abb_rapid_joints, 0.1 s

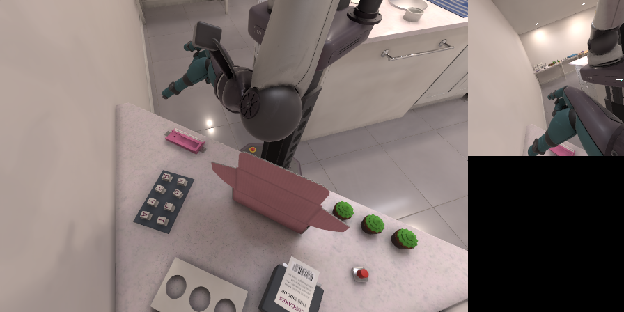R joints -43 49 -13 89 -41 102 -153, 469 51 442, 39 -80 -46, -82 -53 22, 72, tips 15 -12 123, 16 105 124, 6 44 74, -10 40 67, -22 39 60. Torso joints 929. Base. Camera 644 397 693, -38 -41 -82, -74 67 1
MoveAbsJ [-43.0,48.8,-12.8,89.4,-40.6,101.9,-152.7], vmax, fine, tool0;
g_MoveTo 71.8;
Set_thumb [15.1,-12.3,123.0];
Set_index [15.6,105.5,123.8];
Set_middle [5.9,43.6,74.4];
Set_ring [-10.2,40.4,66.7];
Set_little [-21.6,39.1,59.8];
Set_torso [929.4];
Set_base [0.0,0.0,0.0];

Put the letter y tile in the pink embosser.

MoveAbsJ [-43.2,48.6,-12.8,89.6,-40.5,102.0,-152.5], vmax, fine, tool0;
Set_thumb [14.9,-12.0,123.1];
Set_index [15.8,105.6,124.2];
Set_middle [5.9,43.6,74.2];
Set_ring [-10.2,40.5,66.4];
Set_little [-20.8,38.7,59.5];
Set_base [47.1,-21.0,-1.5];
